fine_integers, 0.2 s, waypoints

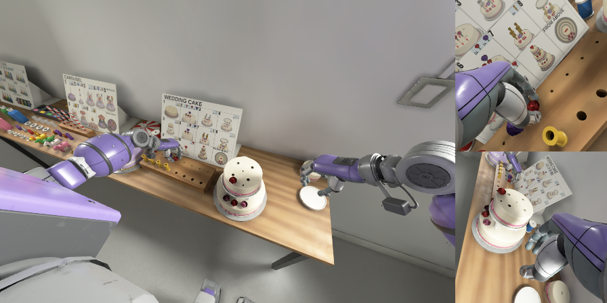R 386 -131 245, 0 1 -100, 50 86 0, 30, tips 15 24 125, 23 69 125, 6 70 125, -10 40 66. L 454 427 63, 0 0 -100, -93 37 0, 18, tips 15 -29 124, 24 -62 125, 6 -63 125, -10 -40 63. Base. Head 20 48. Camera 99 27 635, 63 23 -74, 34 -94 0
38574,-13057,24520,-8214,-30304,-87,3028,1528,2423,12453,2348,6940,12530,615,6963,12533,-993,4033,6642,45449,42685,6293,-17688,25934,20,1819,1550,-2921,12425,2398,-6199,12536,589,-6280,12523,-982,-4020,6346,0,0,0,3507,8394

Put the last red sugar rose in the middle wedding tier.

38560,-13088,24518,-8213,-30305,-88,3021,1512,2410,12454,2344,6856,12532,614,6979,12539,-992,3990,6628,45450,42685,7293,-17687,25932,18,299,1639,-4069,12127,2300,-5605,12365,640,-5688,12340,-982,-4020,6046,-5,10,-1,3500,8391
